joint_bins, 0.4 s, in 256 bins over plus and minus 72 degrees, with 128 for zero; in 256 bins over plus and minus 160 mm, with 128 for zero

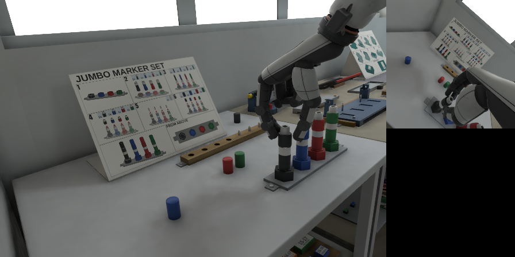R joints -22 -24 129 -15 44 -8, 455 174 970, -1 -2 -100, 94 34 -1, 29, tips 21 41 176, 34 91 178, 8 92 178, -14 57 93, -30 55 85. Torso joints 376. Base. Camera 60 553 1167, 87 -37 -32, -42 -90 -10

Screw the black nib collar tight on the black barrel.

142 133 124 168 138 53 54 128 128 128 128 128 128 128 128 128 128 128 128 128 128 128 128 128 128 128
